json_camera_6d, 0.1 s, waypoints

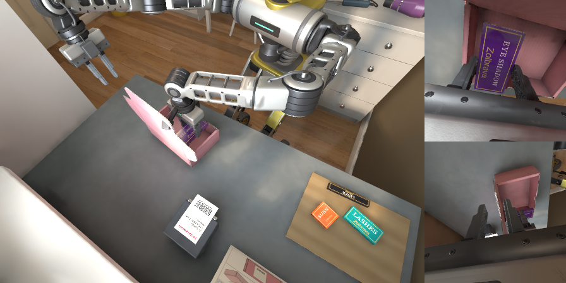R -316 -198 635, 28 60 74, 65 -69 31, 29. L -73 -45 707, 6 49 87, -75 -56 36, 57. Base. Camera 1459, -5 -49 -87
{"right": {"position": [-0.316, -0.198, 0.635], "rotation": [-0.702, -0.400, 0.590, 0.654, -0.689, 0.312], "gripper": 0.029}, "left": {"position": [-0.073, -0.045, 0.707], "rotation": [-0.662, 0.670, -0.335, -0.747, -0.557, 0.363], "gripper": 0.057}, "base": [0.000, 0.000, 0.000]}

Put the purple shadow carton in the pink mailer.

{"right": {"position": [-0.317, -0.197, 0.635], "rotation": [-0.705, -0.400, 0.585, 0.652, -0.690, 0.314], "gripper": 0.029}, "left": {"position": [-0.083, -0.047, 0.714], "rotation": [-0.659, 0.670, -0.341, -0.750, -0.556, 0.357], "gripper": 0.052}, "base": [0.000, 0.000, 0.000]}
